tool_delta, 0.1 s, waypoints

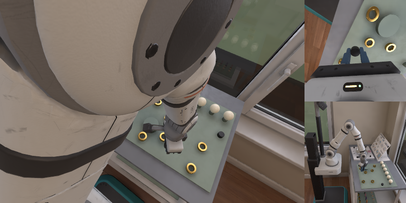R 110 584 199, 1 100 0, -6 0 100, 27. Base. Camera 671, 7 82 56, 100 -8 0

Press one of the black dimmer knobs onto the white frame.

R547527499499501504474 B500500500
